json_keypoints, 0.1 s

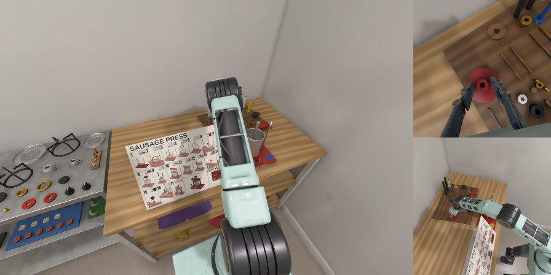R 731 -229 50, 33 -9 -94, -26 -96 0, 47. Base. Camera -4 106 709, 67 -25 -70, -36 -93 0
{"arm": {"points": [691.5, -218.4, 163.0, 740.0, -197.2, 50.3, 722.5, -261.3, 50.3]}, "base": [0.0, 0.0, 0.000]}

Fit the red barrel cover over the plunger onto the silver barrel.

{"arm": {"points": [691.5, -218.4, 163.1, 736.9, -208.6, 50.4, 725.6, -249.9, 50.4]}, "base": [-0.1, 0.1, 0.000]}
